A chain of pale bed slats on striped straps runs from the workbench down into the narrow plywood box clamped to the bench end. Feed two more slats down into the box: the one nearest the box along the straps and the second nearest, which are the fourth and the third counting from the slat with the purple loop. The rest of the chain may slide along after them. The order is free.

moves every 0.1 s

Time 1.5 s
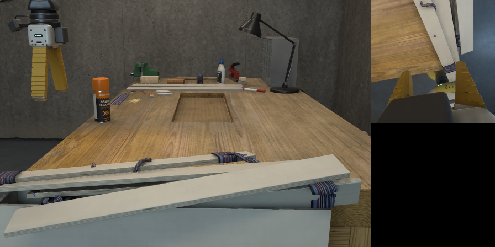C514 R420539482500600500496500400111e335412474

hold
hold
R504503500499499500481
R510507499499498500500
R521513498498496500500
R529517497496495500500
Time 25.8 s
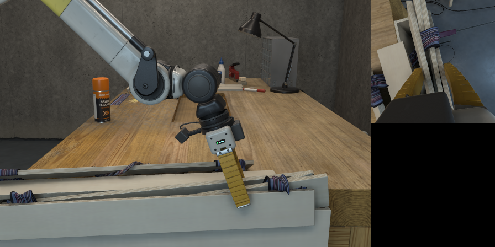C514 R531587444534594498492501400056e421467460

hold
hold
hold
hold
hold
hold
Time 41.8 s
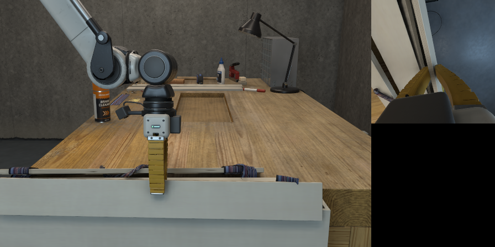C514 R487582443499599487495487401010e411449463

R503479508502500498500
R502475508502499498500
R501479506
R500485503
hold
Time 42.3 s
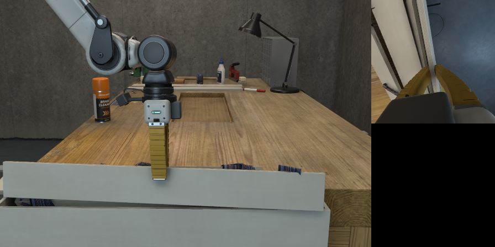C514 R488576445501599489495489401009e408445464

hold
hold
hold
hold
hold
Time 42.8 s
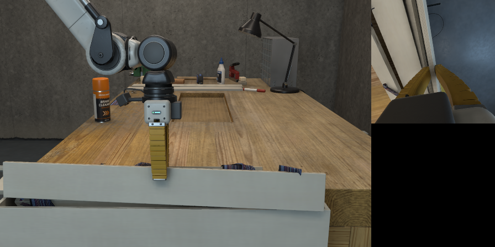C514 R488576445501599489495489401009e408445464

hold
hold
R500494502505498500500
R500494503509497499500
R500494503513495499500
R500494505515494499500
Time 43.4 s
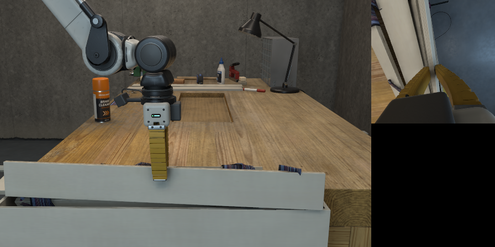C514 R488576446502600503498503400010e407445461

R500493505515494499500
R500493504513495498500
R499494503508496499500
hold
hold
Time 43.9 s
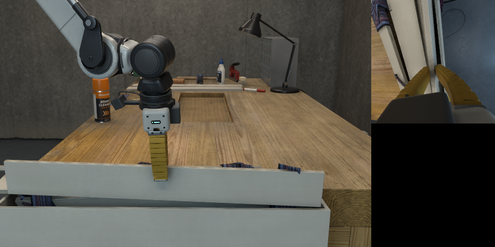C514 R488576448503599517502517401010e407446457

R500494500
hold
R499497503
R499500505502498500500
R499504504501498500500
R499508502499498500500
R499512501496500500500
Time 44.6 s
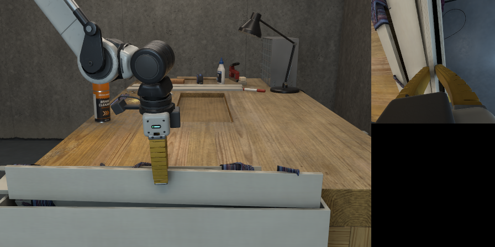C514 R488580449503599517503517401010e409448457

R499513501495501500500
R499515500494501501500
R499519500494501501500
R499516499494501501500
R500510499495500500500
